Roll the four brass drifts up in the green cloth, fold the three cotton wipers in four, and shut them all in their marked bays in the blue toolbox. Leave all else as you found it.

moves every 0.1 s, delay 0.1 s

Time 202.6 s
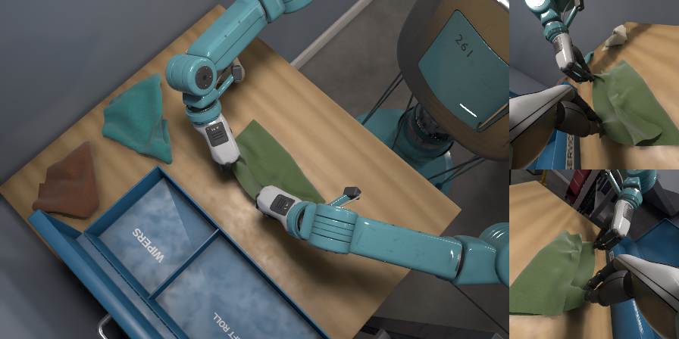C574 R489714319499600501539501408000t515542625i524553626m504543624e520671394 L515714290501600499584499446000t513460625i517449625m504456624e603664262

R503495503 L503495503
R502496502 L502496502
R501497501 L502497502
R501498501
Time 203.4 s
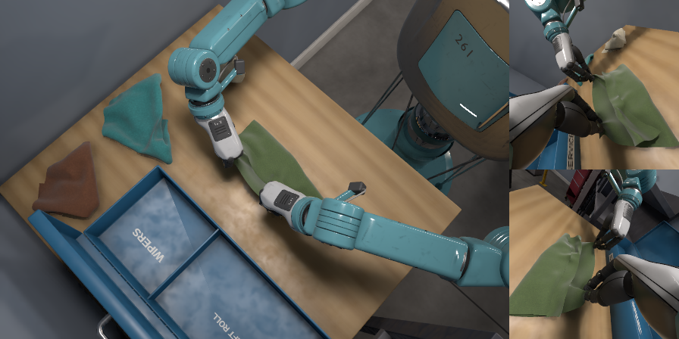C574 R490712320500600501539501408000t515542625i524553626m504543624e520671396 L516712291501600499584499446000t513460625i517449625m504456624e604663260

hold
hold
R500499500 L500499500
R501498500 L501498500
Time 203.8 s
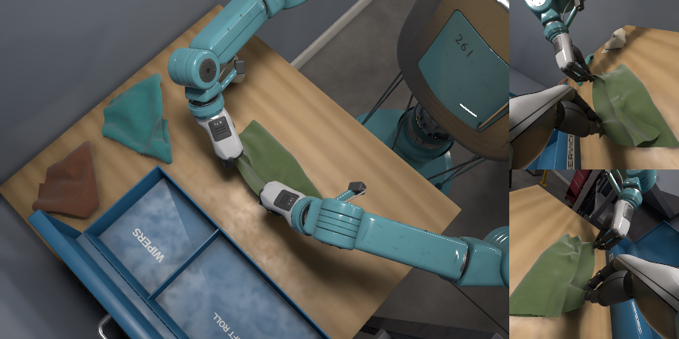C574 R490712320500600501539501408000t515542625i524553626m504543624e520671396 L516712291501600499584499446000t513460625i517449625m504456624e604663260

R502496501 L501496501
R502495502 L502495501
R502494502 L502495502
R502495502 L502495502
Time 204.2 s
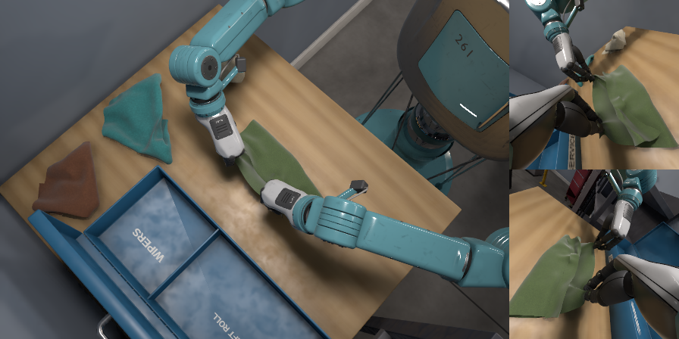C574 R491710320499600501539501408000t515542625i524553626m504543624e519671398 L517710292501600499584499446000t513460625i517449625m504456624e604662260

R502495502 L502495501
R502495502 L502494501
R502495502 L502494502
R502495502 L503495502
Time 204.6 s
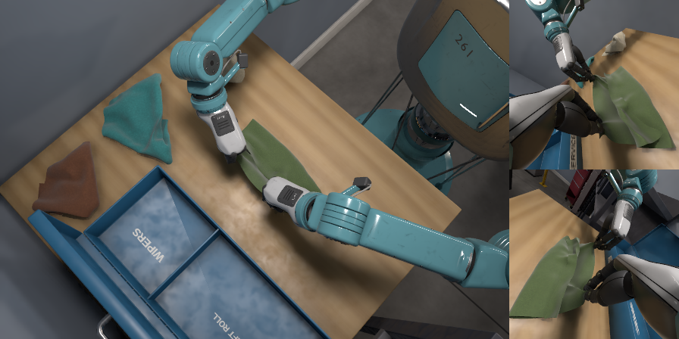C574 R492708321499600501539501408000t515543625i524553626m504543624e519671399 L517708293501600499584499446000t513460625i517449625m504456624e605662259

R502495502 L503496502
R503495502 L502495502
R503495502 L502495502
R502496502 L502497502
